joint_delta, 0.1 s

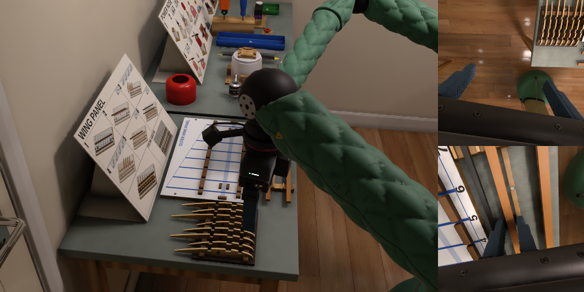R joints 103 26 -111 106 -83 72 -25, 715 8 14, 0 0 -100, -98 -20 0, 20. L joints 143 71 -124 109 109 -100 34, 643 504 315, 0 0 -100, 0 -100 0, 110. Torso joints 501. Camera 535 1076 878, 24 -75 -61, -95 -32 2

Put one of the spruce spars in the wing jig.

R499502502500502498493480
